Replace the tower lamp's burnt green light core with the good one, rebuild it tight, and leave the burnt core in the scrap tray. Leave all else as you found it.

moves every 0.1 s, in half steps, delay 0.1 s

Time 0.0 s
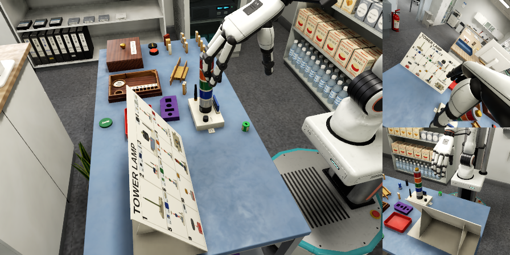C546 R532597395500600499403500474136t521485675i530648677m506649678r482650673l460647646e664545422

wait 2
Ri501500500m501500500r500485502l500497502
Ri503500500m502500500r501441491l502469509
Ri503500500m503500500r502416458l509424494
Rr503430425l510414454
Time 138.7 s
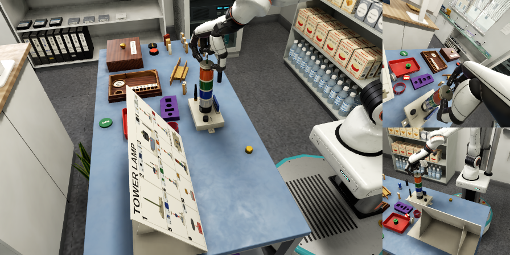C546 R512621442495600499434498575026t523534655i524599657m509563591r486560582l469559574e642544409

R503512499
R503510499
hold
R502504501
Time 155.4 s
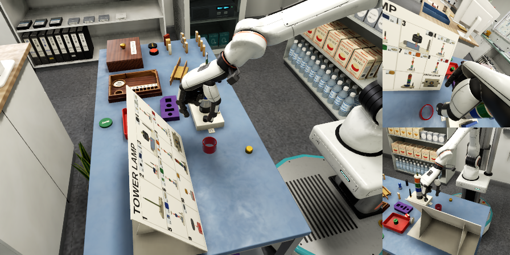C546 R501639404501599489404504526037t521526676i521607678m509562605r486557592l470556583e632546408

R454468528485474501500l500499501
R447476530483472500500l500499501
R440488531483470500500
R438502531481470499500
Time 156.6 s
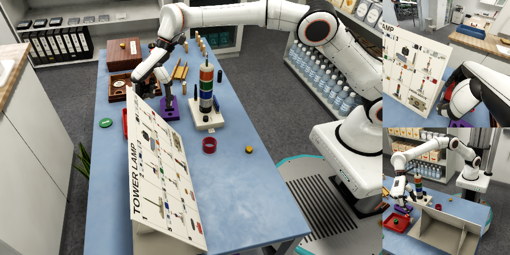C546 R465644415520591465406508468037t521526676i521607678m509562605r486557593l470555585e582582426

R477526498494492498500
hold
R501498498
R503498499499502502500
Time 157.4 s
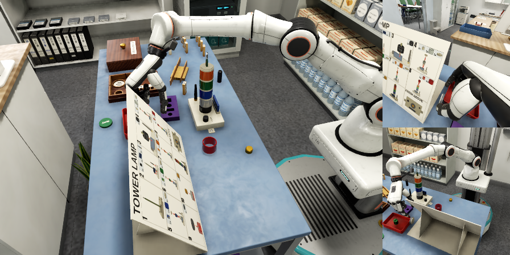C546 R462648415522591465407509464037t521526676i521607678m509562605r486557593l470555585e577590427

R496530482525494501500
R497534480530494500500
R497534484528494499500
R498528489523496502500
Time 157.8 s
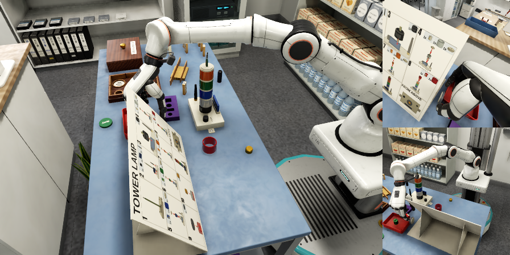C546 R461655412524595482408516463037t521526676i521607678m509562605r486557593l470555585e576589423

R500526494514498503500
R502520494508498503500
R501522498506500502500
R503522499504500501500
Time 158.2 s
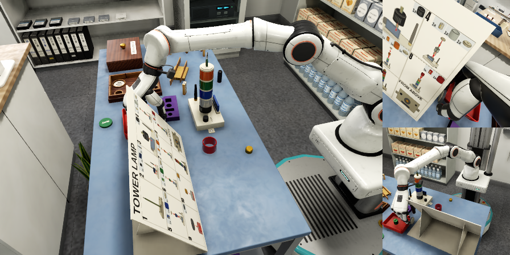C546 R461662412523597492409519464037t521526676i521607678m509562605r486557593l470555585e576588419

R503522499
R503520499504500501500
R502518501
R502514501
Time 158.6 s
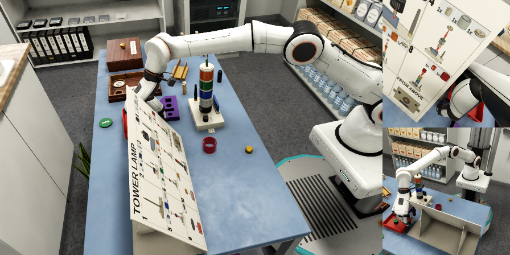C546 R461667411523597494409519464037t521526676i521607678m509562605r486557593l470555585e576588418

R501510503
R501506504
R501502504
hold
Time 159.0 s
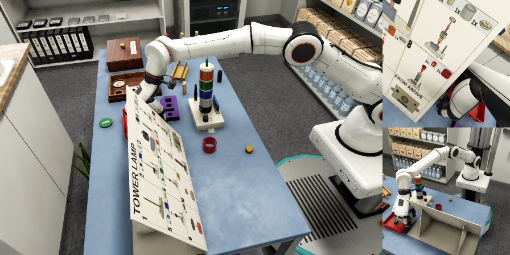C546 R461669412523597494409519464037t521526676i521607678m509562605r486557593l470555585e576588418

hold
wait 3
R503496499
hold
hold
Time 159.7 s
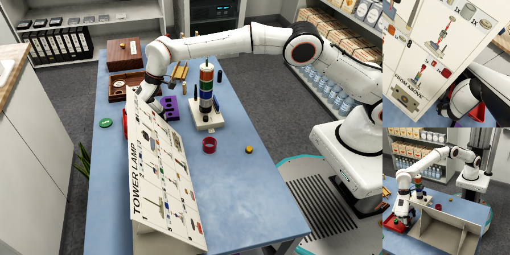C546 R461669412523597494409519464037t521526676i521607678m509562605r486557593l470555585e576588418

hold
Rt500504500i500497500
Rt500505500i500496500
Rt500505500i500496500
Rt500504500i500496500
Rt500504500i500496500
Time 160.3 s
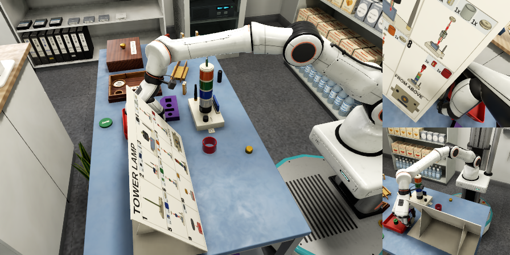C546 R461669412523597494409519464030t521531676i521603678m509562605r486557593l470555585e576588418

Ri500496500
Rt501503500i500496500
Rt501499500i499500500
Rt500503499i500497499m500500499r500500499l500500499
Rt500507499i501493499m500500496r500500496l501501496
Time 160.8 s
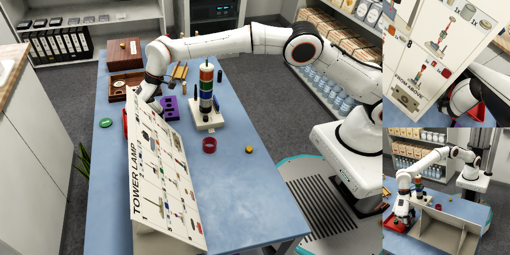C546 R461669412523597494409519464027t522533677i521600678m509562605r486557593l470555585e576588418

R502494501t500508499i501492499m500500495
R502486501t500508499m500500495r500500496l501501496
R502476501497500501500i501492499m500500495r500500496l501501496
R502470501t501508499m500500496r500500496
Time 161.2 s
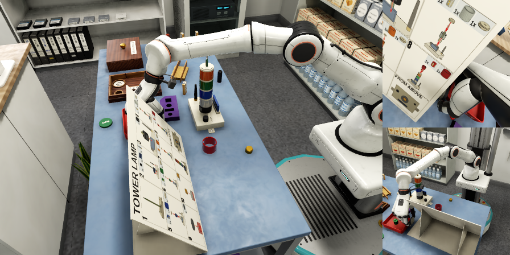C546 R461667412522597494409519464024t521535676i522599678m509562599r486557589l470556580e576588419

R502470501496500499500i501491498m500500496r499501496l500501497
R503470499t501508498m500500496r499501496l500501497
R504470501496500499500
R506464502494502500500m500500496r500501496l500501497
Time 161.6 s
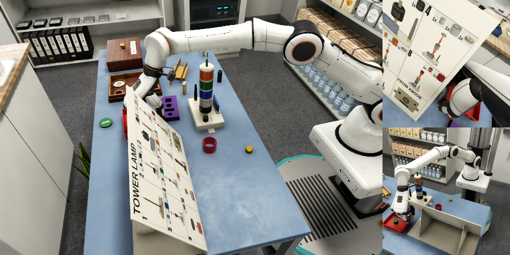C546 R461662412523597492409518463023t521535676i522598678m509562594r486558584l470558576e576588419

R511462506494504500500
R520458509489504500500t500508499m500501497r500502498l500501498
R525454513487506502500
R524454515488508504500m500502499r499502499
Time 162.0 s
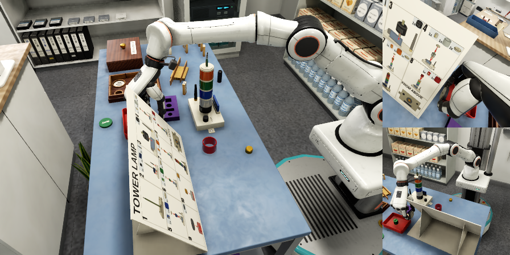C546 R463653414522596485408515465024t521535676i522598678m509562590r486559580l469559573e581582421

R523458513488508504500
R519468511490506503500
R514478509494502500500
R508488503496500499500
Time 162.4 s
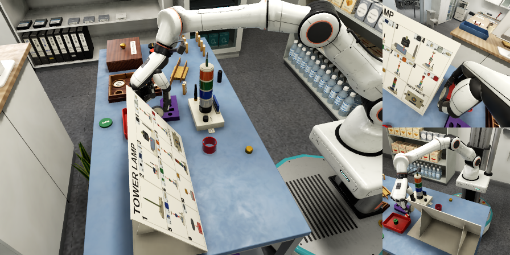C546 R467645416518596477406510469025t521535676i522598678m509564589r485560580l469559573e586576423

R504496499
hold
hold
R518486504501506503500
